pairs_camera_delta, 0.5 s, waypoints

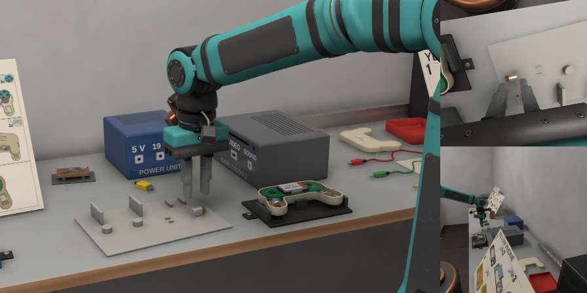R -44 77 1293, -1 94 34, -87 15 -46, 24. Camera 542, 1 -95 -32

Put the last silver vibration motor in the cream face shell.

position x=+1 y=+26 z=+7 rotation rx=+1.8 ry=-0.3 rz=+1.1
